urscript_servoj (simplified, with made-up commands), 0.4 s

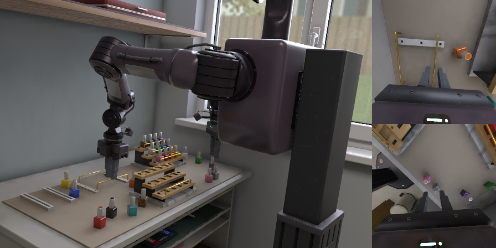R joints 110 60 -123 123 -71 0 -90, 387 -249 117, 0 0 -100, 87 -48 0, 29. L joints 95 15 -124 71 -60 15 -115, 564 116 47, 0 0 -100, -99 -12 0, 19. Torso joints 744. Base. Camera -401 857 470, 64 -75 -18, -74 -66 9
right: servoj([1.9238, 1.0397, -2.1449, 2.1480, -1.2458, 0.0003, -1.5778])
right: rq_move(188)
left: servoj([1.6625, 0.2645, -2.1621, 1.2343, -1.0521, 0.2592, -2.0101])
left: rq_move(211)
set_torso([0.744])
set_base([0.000, 0.000, 0.0000])

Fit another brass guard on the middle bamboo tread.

left: servoj([1.6355, 0.2555, -2.1727, 1.2154, -1.0319, 0.2497, -2.0214])
left: rq_move(255)
